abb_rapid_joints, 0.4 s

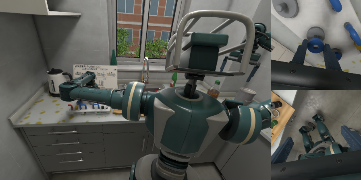R joints 161 53 -111 107 -39 113 -95, 281 -249 459, 0 0 -100, -48 -88 0, 110. L joints 90 98 -99 89 82 -75 -131, 338 635 93, 10 15 -98, -84 55 0, 36. Torso joints 391. Base. Camera -428 116 686, 85 17 -50, 24 -97 7
T_ROB_R: MoveAbsJ [161.2,53.4,-111.5,106.9,-39.2,113.3,-94.9], vmax, fine, tool0;
T_ROB_R: g_MoveTo 110.0;
T_ROB_L: MoveAbsJ [89.9,97.8,-98.7,89.0,82.3,-74.5,-130.5], vmax, fine, tool0;
T_ROB_L: g_MoveTo 36.2;
Set_torso [391.3];
Set_base [0.0,0.0,0.0];

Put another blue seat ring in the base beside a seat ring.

T_ROB_R: MoveAbsJ [161.2,53.3,-111.5,106.8,-39.1,113.3,-94.9], vmax, fine, tool0;
T_ROB_L: MoveAbsJ [88.0,96.6,-100.6,87.8,83.0,-70.9,-130.2], vmax, fine, tool0;
T_ROB_L: g_MoveTo 23.8;
